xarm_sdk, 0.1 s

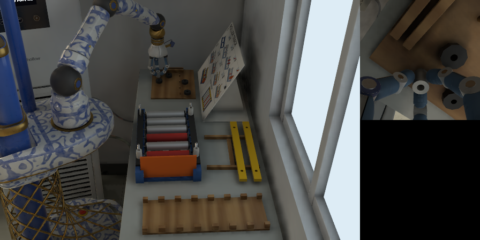R 563 255 35, 0 1 -100, -29 -96 0, 18, tips 0 -16 147, 15 9 147, -14 9 147. Base. Camera -302 -1437 1071, 41 71 -57, 87 -50 0
arm.set_servo_cartesian([563.4, 255.1, 34.6, -179.7, 0.3, -17.0])
arm.set_gripper_position(107)
arm.move_thumb(0.0, -16.4, 146.9)
arm.move_index(15.3, 8.7, 146.5)
arm.move_middle(-14.5, 8.8, 147.2)
base.move(0.0, 0.0, 0.0)

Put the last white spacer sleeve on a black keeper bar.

arm.set_servo_cartesian([563.4, 255.1, 35.4, -179.7, 0.3, -17.0])
arm.set_gripper_position(7)
arm.move_thumb(0.0, -11.7, 144.4)
arm.move_index(8.9, 5.3, 144.0)
arm.move_middle(-8.1, 4.4, 143.6)
base.move(-0.1, -0.1, 0.0)
